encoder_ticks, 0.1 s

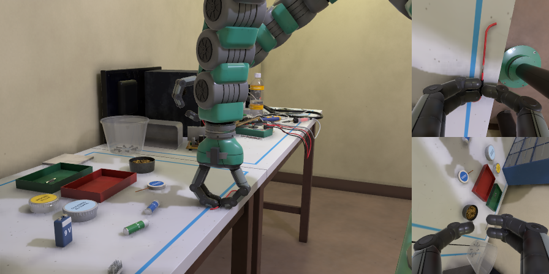R joints 0 10 25 26 13 9 -95, 692 -184 160, 48 57 -66, 42 51 75, 18, tips 0 -18 130, 12 17 131, -12 17 131. L joints -28 13 -1 28 4 10 38, 498 -35 -2, 0 0 -100, -98 -22 0, 0, tips 0 10 128, 12 -7 129, -12 -7 129. Camera 129 633 312, 50 -84 -22, -86 -52 1
2047,2162,2338,2343,2195,2154,966,18,0,-18,130,12,17,131,-12,17,131,1728,2196,2033,2364,2099,2162,2485,0,0,10,128,12,-7,129,-12,-7,129

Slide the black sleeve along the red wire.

2047,2162,2338,2343,2195,2154,966,18,0,-17,129,12,17,131,-12,17,131,1728,2196,2034,2364,2099,2161,2485,0,0,8,127,12,-4,129,-12,-4,129
